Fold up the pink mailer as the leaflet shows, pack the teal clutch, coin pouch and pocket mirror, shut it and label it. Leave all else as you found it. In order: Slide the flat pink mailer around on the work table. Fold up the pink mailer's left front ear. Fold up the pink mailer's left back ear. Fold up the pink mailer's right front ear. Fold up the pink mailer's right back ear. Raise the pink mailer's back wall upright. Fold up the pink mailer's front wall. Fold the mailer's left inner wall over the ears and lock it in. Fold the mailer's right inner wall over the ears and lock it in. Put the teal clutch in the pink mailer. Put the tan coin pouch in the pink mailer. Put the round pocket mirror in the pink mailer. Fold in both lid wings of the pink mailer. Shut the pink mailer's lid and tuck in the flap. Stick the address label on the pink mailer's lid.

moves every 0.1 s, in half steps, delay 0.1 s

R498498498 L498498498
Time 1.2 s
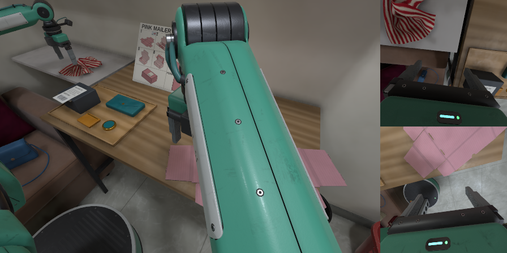C545 R510577307501600500585499448110e518550219 L349601468499600499585500447110e273560418

B500497500
B499490500
B497479500
B495469500
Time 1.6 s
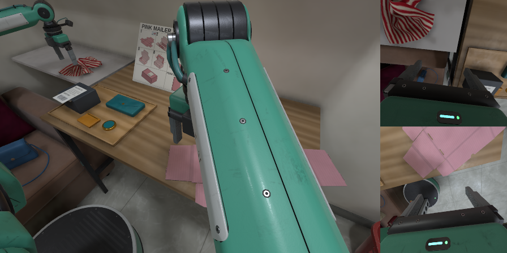C545 R513576305501600499585499448110e521550216 L351602466500600499585500447110e276560415

B494459501
B493451501
R502500498 L502498498 B493445501
B492440500
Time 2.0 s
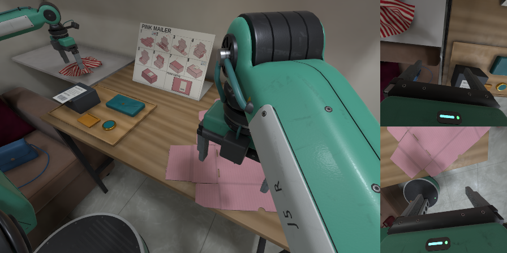C545 R529576292501600500585499448110e537550203 L367601453499600499585500447110e291560402

B491436500
B491433500
B491432501
B491434501
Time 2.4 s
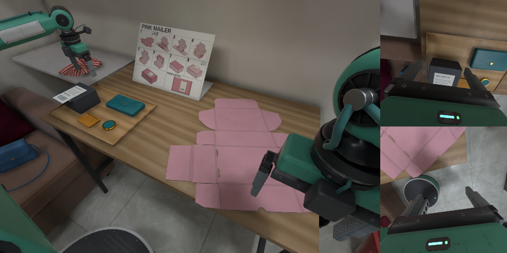C545 R551577273500600500585499448110e559550185 L389601434499600499585500447110e313560383

B491437501
B492441500
B493447500
B494455500
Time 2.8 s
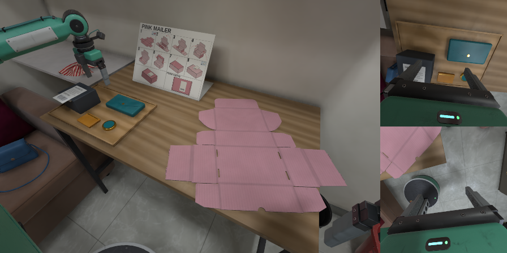C545 R569577258500600500585500448110e575550172 L407601419499600500585500448110e329560370

B495463500
B496472500
B497483500
B499493500
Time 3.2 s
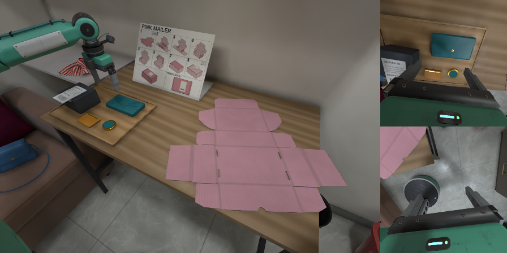C545 R581577249500600500585500448110e588550162 L419601410499600500585501448110e342560359

hold
hold
hold
hold
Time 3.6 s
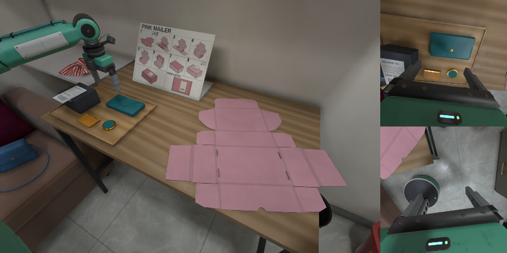C545 R581576249501600500586499448110e589550161 L419601410499600499585500448110e343560358

hold
hold
hold
R510518543502500498488e510466529 L533508459500500500488
R522538589504500498476e521442560 L568518420500500500476
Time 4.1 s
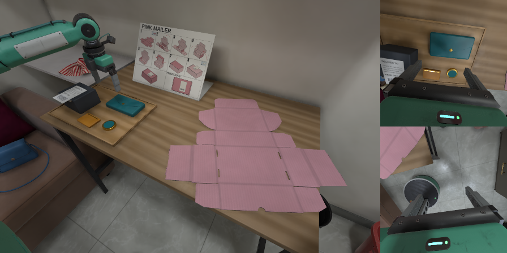C545 R581577249500600500585499448110e589550161 L419601409499600499585500448110e343560358

R527548610506500498500e525442584 L586526402
R528548614508502497486e524452590 L586526400500500500488
R528546614508502495500 L586524396
R526546614508500495488 L586522396500500498487
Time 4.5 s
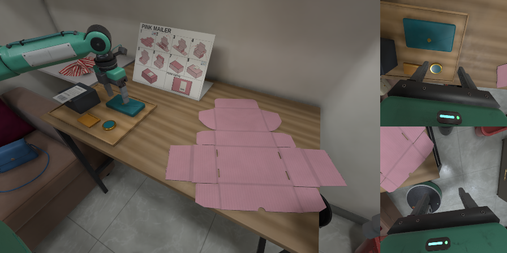C545 R587586270502600502585500448073e594539176 L436606391499600500585501448074e349562361

R526548614508500495500 L586524398
R528548614508500495487e509474610 L584524401498502498488e575512528
R528546614508500495500e503482612 L584524399e584510525
R528546614508500495488e499494612 L586522398500500498488e594514522
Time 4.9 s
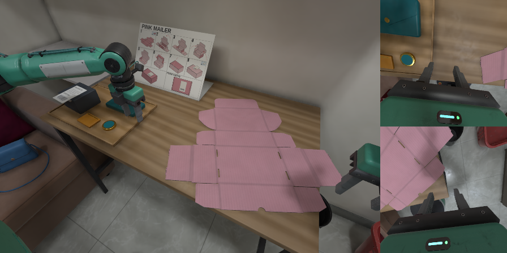C545 R592597295505600506585499448048e597532198 L454612370499600500585501447049e362565367

R528548614508500497500e495504613 L584524399e602518520
R528546614508502497488 L584522401498500500488
R528546614508502495500 L584524401
R526546616508500495488 L584524399500502498487
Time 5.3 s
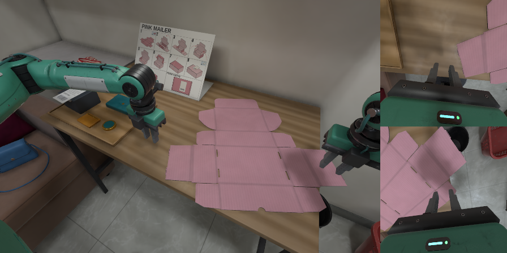C545 R598608319506599510585500447024e596532222 L473617348499600500585501447025e384568372

R526546614508500495500 L584524399
R526546614508500495488e467540613 L584522401500500498488e623518484
R528546614508500495500e460546616 L584524401e624516475
R525544610508500495500 L580522405
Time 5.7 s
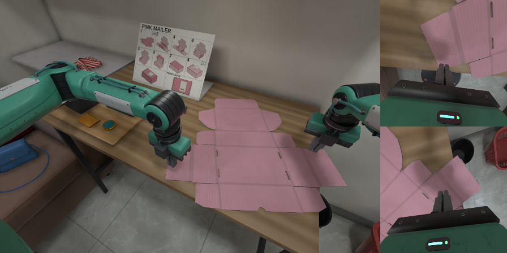C545 R605620347509598515585500447000e589542252 L494623325500600501585501447000e417573369

R514528573506500496500 L551514438
L516504477
R498492502
hold
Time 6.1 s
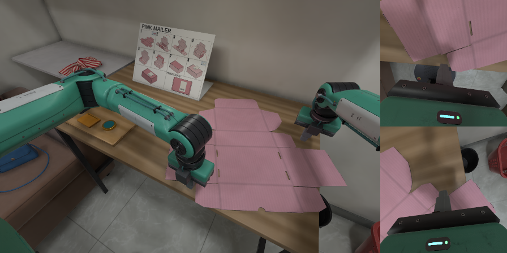C545 R608626359511598517585500447000e584547260 L504626314500600500585501447000e427575365

hold
hold
hold
hold
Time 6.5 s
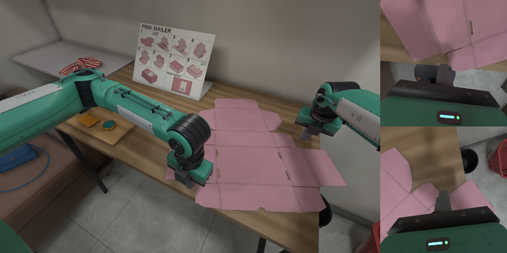C545 R608625359511598517585500447000e584547260 L504626314500600500585500447000e427575366

R498494498 L496496498
R498494498
hold
L498498500
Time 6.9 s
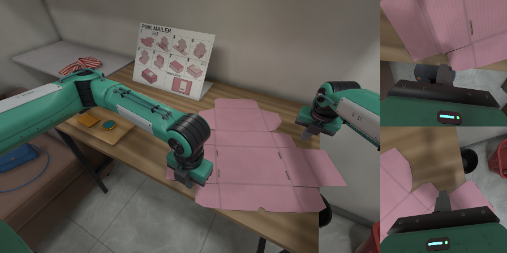C545 R608625359511598518585500447000e584547260 L503626314500600500585500447000e427575366

hold
R498498498 L498500500
R504522502 L497520506
R513550507 L493546513
R511558509 L495550512
R502542504 L496536504
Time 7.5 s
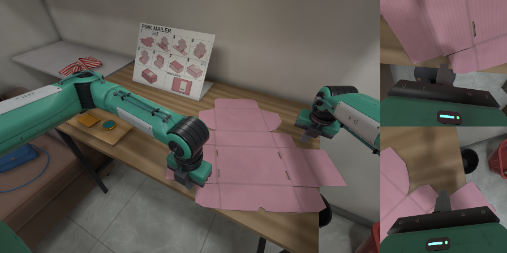C545 R609630360511598518585500447000e584551262 L503630315500600500585500447000e425578366

R498518498 L498518498
hold
R498516498
hold
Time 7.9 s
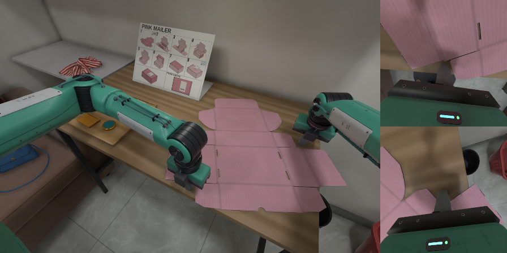C545 R610634361512598518585500447000e583554263 L503634316501600501585500447000e425580366

R496514496 L496514498
R489508487498500502500 L493508511
R478500474494500504500 L486502529
R471498464492500505500 L476500550
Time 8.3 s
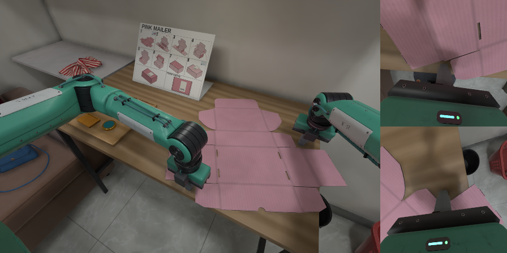C545 R610634360511598518585500447000e583553263 L503634316500600500584499447000e424580366

R469496468492500505500 L465500559
R471496470490500505500 L459500562e439486517
R474496472490500505500 L459500564
R472498474492500505500 L459500566
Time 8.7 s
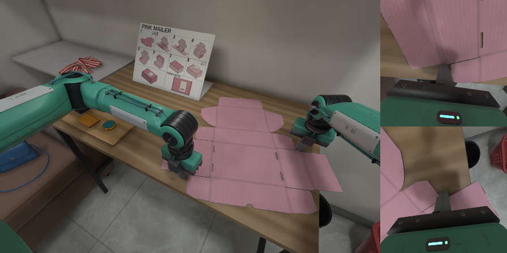C545 R604634354508599513585500447000e586551258 L497634328500600500585500447000e413578369

R468500475493500507500e500490498 L460500568
R464498477493500507500e498488502 L461500565
R462496481492500505500e498494502 L463500561
R462498483492500505500 L465500559
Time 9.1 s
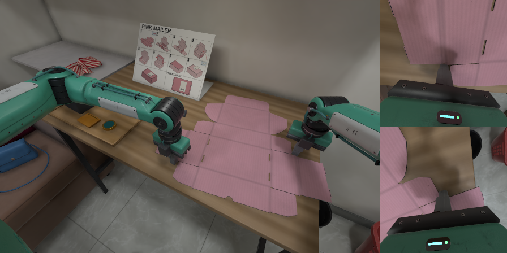C545 R599634349504600507585500447000e587548256 L488634341500600500585500447000e400576371

R463500485494500504500 L468500555
R463500487494500502500 L472500547
R467498489494500502500 L475500540
R469498493496500504500 L479500536
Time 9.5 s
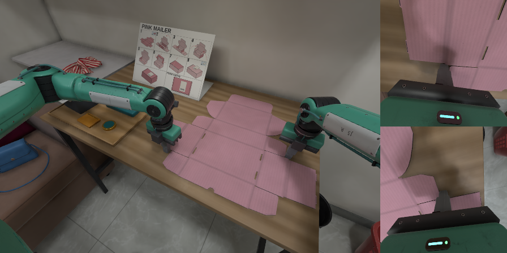C545 R590634345502600502585499447000e587546256 L481634354500600500585500447000e389575371

R474498496 L484500529
R482498498498500502500 L491500517
L497500506
hold
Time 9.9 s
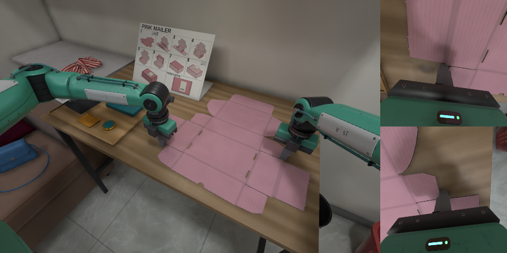C545 R586634344500600500585500447000e587546256 L478634359500600500585500447000e386575371

hold
R476464502504500498511
R450434504506500496533
R410444506510498495500
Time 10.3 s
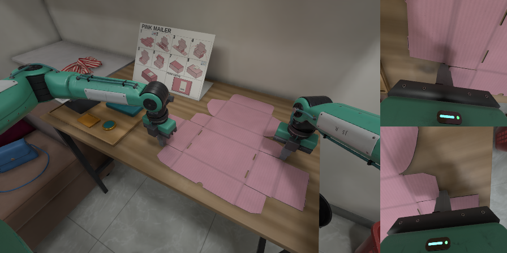C545 R585630344503600501584498446003e587541254 L477634360499600500585501447000e385574371

R370482505512496497540e487468509 L509498493
R376500502514498495521e481470518 L499492494
R380496500515500493521 L487484489
R385506496513500493500 L480486478
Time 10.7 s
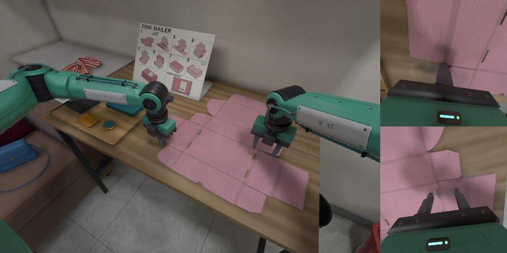C545 R564625345506599509585499447054e584535256 L477633359500600500585500447000e385574371

R397522495511500493500 L480496474
R438540499 L487510483e494500499
R478550500 L496516494
R500536498 L502510498
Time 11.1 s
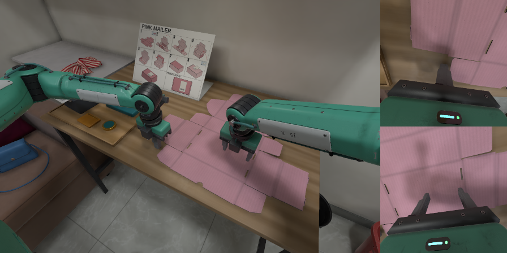C545 R543631345511598517585499447074e579534264 L473633355500600500585500447000e382574371

hold
hold
R500510498 L511500491
R500514498 L521500486
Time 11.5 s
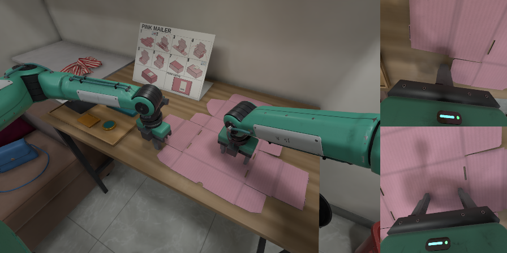C545 R543633345511598517585500447073e579535264 L473634355500600500585500447000e382574371

R500518498 L521498488
R502520498 L513498493
L513492493498500496500
R500522498 L513484493495500492500
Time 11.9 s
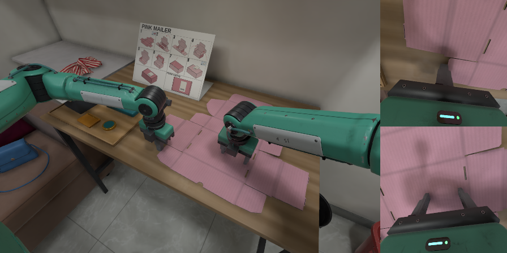C545 R543633345511598517585499447073e579535264 L476634354499600500585501447000e386575371

R500522498500500500500 L514474495493500487500
L515470493491500483500
L519466490488500479500
L525466488488500477500
